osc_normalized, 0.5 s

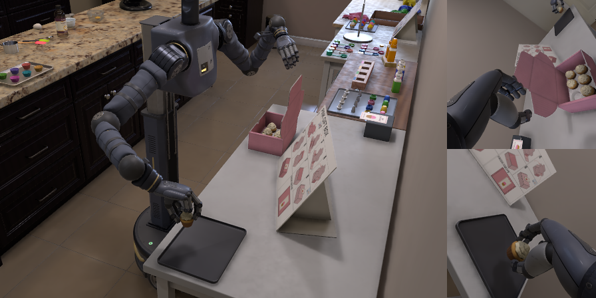R 401 -661 101, 33 -8 -94, 82 52 25, 36, tips 15 21 124, 24 73 125, 6 72 125, -10 40 62, -22 39 56. L 398 237 277, 47 -20 -86, -32 87 -38, 32, tips 15 -23 124, 21 -70 125, 4 -71 125, -12 -71 121, -28 -73 109. Base. Camera 928 -1557 964, -36 78 -52, 90 43 3

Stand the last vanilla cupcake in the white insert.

[0.028, 0.591, 0.103, 0.030, -0.049, 0.181, 0.55, 0.000, 0.000, 0.000, 0.000, 0.000, 0.000, 0.000, 0.000, 0.000, 0.000, 0.000, 0.000, 0.000, 0.000, 0.000, 0.000, 0.000, 0.000, 0.000, 0.000, 0.000, 0.33, 0.000, 0.000, 0.000, 0.000, 0.000, 0.000, 0.000, 0.000, 0.000, 0.000, 0.000, 0.000, 0.000, 0.000, 0.000, 0.000, 0.000, 0.000]
